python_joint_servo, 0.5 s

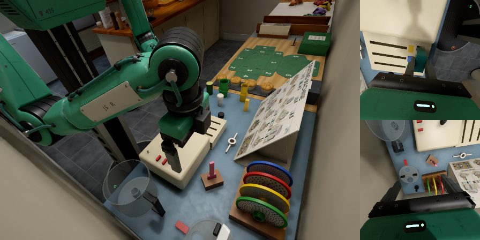R joints 28 5 -20 91 15 -115 23, 596 -147 313, 0 0 -100, 0 100 0, 110. L joints -4 12 -32 103 8 -93 121, 371 118 119, -1 0 -100, -100 4 1, 25. Torso joints 945. Base. Camera 737 -339 628, -46 56 -69, 84 53 -13
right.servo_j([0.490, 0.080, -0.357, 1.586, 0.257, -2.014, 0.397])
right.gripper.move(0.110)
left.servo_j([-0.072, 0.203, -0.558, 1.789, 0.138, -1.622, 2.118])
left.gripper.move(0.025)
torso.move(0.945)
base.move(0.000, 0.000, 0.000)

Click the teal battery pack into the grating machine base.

left.servo_j([-0.073, 0.195, -0.556, 1.711, 0.132, -1.548, 2.104])
left.gripper.move(0.000)
